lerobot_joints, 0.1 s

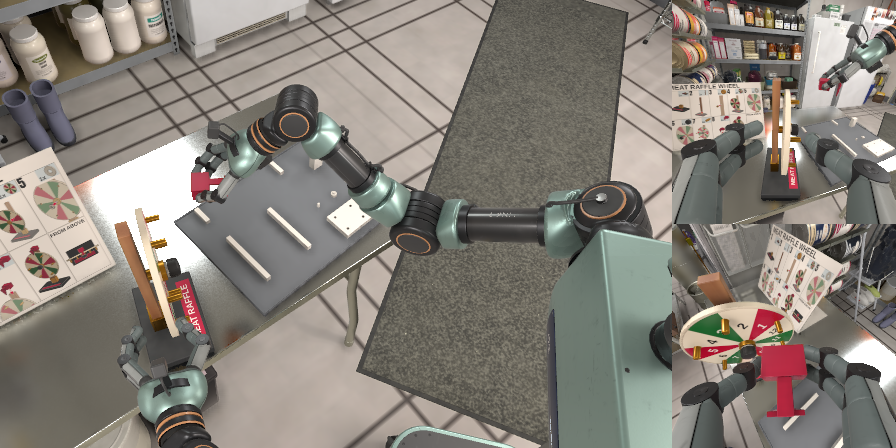R joints 52 9 83 23 -92 76, 742 -246 346, 67 23 -71, 33 -94 0, 37, tips 0 -28 145, 12 26 146, -12 26 146. L joints 40 -1 85 57 -73 44, 704 42 351, 53 -81 -25, -83 -55 0, 45, tips 0 32 145, 12 -31 146, -12 -30 146. Torso joints 762. Base. Camera 438 333 1127, 6 -58 -81, -98 -20 8
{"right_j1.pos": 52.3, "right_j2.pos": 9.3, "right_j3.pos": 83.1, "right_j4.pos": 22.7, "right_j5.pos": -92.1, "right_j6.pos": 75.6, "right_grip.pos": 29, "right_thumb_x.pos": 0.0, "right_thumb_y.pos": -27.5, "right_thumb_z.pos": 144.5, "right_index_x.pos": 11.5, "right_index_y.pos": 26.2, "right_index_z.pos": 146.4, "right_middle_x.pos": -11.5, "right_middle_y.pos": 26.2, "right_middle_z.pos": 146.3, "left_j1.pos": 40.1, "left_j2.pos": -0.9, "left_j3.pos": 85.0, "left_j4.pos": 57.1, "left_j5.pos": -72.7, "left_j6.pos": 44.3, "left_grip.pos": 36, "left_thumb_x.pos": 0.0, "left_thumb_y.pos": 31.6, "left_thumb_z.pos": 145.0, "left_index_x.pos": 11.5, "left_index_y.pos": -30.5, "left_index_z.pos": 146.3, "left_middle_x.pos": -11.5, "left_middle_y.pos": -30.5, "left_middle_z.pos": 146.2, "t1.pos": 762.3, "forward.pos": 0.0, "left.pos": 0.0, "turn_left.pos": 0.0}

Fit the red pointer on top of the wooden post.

{"right_j1.pos": 58.8, "right_j2.pos": 4.6, "right_j3.pos": 76.0, "right_j4.pos": 22.7, "right_j5.pos": -92.5, "right_j6.pos": 71.3, "right_grip.pos": 17, "right_thumb_x.pos": 0.0, "right_thumb_y.pos": 3.2, "right_thumb_z.pos": 131.1, "right_index_x.pos": 11.5, "right_index_y.pos": 1.7, "right_index_z.pos": 137.4, "right_middle_x.pos": -11.5, "right_middle_y.pos": 2.8, "right_middle_z.pos": 137.9, "left_j1.pos": 40.1, "left_j2.pos": -0.9, "left_j3.pos": 85.0, "left_j4.pos": 57.1, "left_j5.pos": -72.7, "left_j6.pos": 44.2, "left_grip.pos": 36, "left_thumb_x.pos": 0.0, "left_thumb_y.pos": 31.8, "left_thumb_z.pos": 145.0, "left_index_x.pos": 11.5, "left_index_y.pos": -31.0, "left_index_z.pos": 146.2, "left_middle_x.pos": -11.5, "left_middle_y.pos": -29.8, "left_middle_z.pos": 146.1, "t1.pos": 762.4, "forward.pos": 0.0, "left.pos": 0.0, "turn_left.pos": 0.0}
